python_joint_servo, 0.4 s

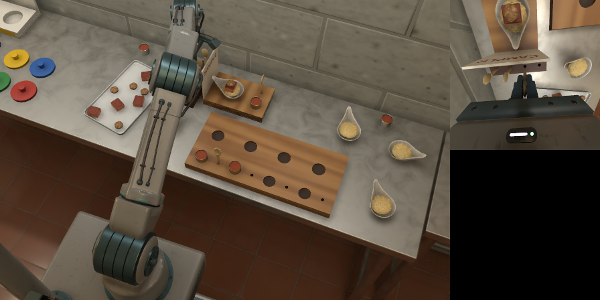R joints 0 58 22 61 -22 64 -64, 716 123 117, 1 -1 -100, -100 6 -1, 7. Torso joints 555. Base. Camera -218 -333 1279, 50 19 -85, 33 -94 -1
arm.servo_j([-0.001, 1.010, 0.391, 1.065, -0.379, 1.122, -1.125])
arm.gripper.move(0.007)
torso.move(0.555)
base.move(0.000, 0.000, 0.000)

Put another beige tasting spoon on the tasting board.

arm.servo_j([0.042, 0.767, 0.370, 1.292, -0.289, 1.129, -0.764])
arm.gripper.move(0.005)
